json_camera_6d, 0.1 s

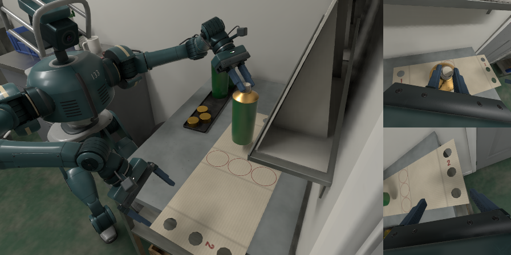R -87 193 649, 63 64 45, -48 77 -42, 105. L 168 -129 766, 48 87 -10, -82 40 -41, 27. Base. Camera 656, -6 -78 -63
{"right": {"position": [-0.087, 0.193, 0.649], "rotation": [0.611, -0.043, -0.790, -0.483, 0.771, -0.416], "gripper": 0.105}, "left": {"position": [0.168, -0.129, 0.766], "rotation": [0.316, -0.285, -0.905, -0.817, 0.404, -0.412], "gripper": 0.027}, "base": [0.000, 0.000, 0.000]}

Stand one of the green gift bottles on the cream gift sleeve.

{"right": {"position": [-0.087, 0.192, 0.648], "rotation": [0.611, -0.044, -0.790, -0.482, 0.771, -0.415], "gripper": 0.105}, "left": {"position": [0.182, -0.100, 0.742], "rotation": [0.327, -0.299, -0.896, -0.802, 0.415, -0.431], "gripper": 0.017}, "base": [0.000, 0.000, 0.000]}
